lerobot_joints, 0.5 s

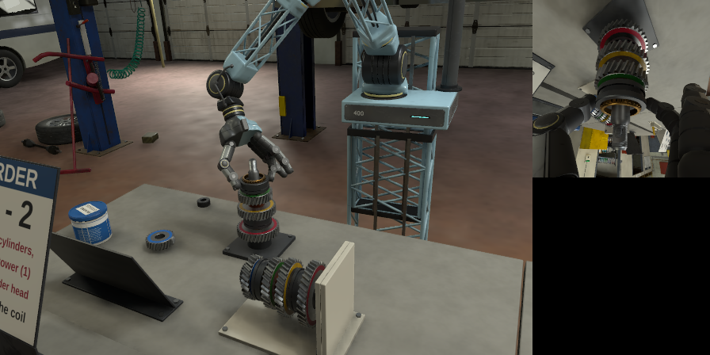R joints 0 43 -42 111 -104 -65 -49, 678 -205 1134, 36 45 -82, -78 62 0, 77, tips 0 -52 176, 30 105 173, 0 49 178, -30 96 176. Torso joints 694. Base. Camera 1664 372 1628, -81 -44 -40, -45 89 -7
{"j1.pos": 0.3, "j2.pos": 42.8, "j3.pos": -41.9, "j4.pos": 111.0, "j5.pos": -104.4, "j6.pos": -65.5, "j7.pos": -49.2, "grip.pos": 51, "thumb_x.pos": 0.0, "thumb_y.pos": -51.8, "thumb_z.pos": 175.7, "index_x.pos": 30.3, "index_y.pos": 104.6, "index_z.pos": 172.5, "middle_x.pos": 0.0, "middle_y.pos": 48.8, "middle_z.pos": 178.3, "ring_x.pos": -30.3, "ring_y.pos": 95.7, "ring_z.pos": 175.7, "t1.pos": 694.0, "forward.pos": 0.0, "left.pos": 0.0, "turn_left.pos": 0.0}

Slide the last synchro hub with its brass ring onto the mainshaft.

{"j1.pos": 2.6, "j2.pos": 41.9, "j3.pos": -43.2, "j4.pos": 111.2, "j5.pos": -106.5, "j6.pos": -67.2, "j7.pos": -50.6, "grip.pos": 64, "thumb_x.pos": 0.0, "thumb_y.pos": -61.6, "thumb_z.pos": 175.7, "index_x.pos": 30.3, "index_y.pos": 114.5, "index_z.pos": 165.9, "middle_x.pos": 0.0, "middle_y.pos": 58.1, "middle_z.pos": 178.2, "ring_x.pos": -30.3, "ring_y.pos": 114.2, "ring_z.pos": 164.9, "t1.pos": 694.0, "forward.pos": 0.0, "left.pos": 0.0, "turn_left.pos": 0.0}
